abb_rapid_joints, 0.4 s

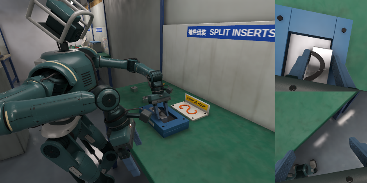R joints 59 102 -57 125 -93 72 31, 363 -434 149, 33 -3 -94, -8 -100 0, 108. L joints 79 8 -85 80 -103 71 4, 499 -90 66, 14 -32 -94, -92 -39 0, 44. Torso joints 390. Base. Camera 378 -794 514, 0 92 -39, 100 -2 -5
T_ROB_R: MoveAbsJ [58.9,102.4,-56.8,125.2,-93.3,71.6,31.2], vmax, fine, tool0;
T_ROB_R: g_MoveTo 107.8;
T_ROB_L: MoveAbsJ [79.2,8.2,-85.2,79.8,-102.6,71.1,3.9], vmax, fine, tool0;
T_ROB_L: g_MoveTo 44.2;
Set_torso [390.0];
Set_base [0.0,0.0,0.0];

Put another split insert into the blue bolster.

T_ROB_L: MoveAbsJ [80.0,8.5,-84.6,80.1,-101.6,72.1,3.8], vmax, fine, tool0;
T_ROB_L: g_MoveTo 48.8;
Set_base [0.0,-0.1,0.0];
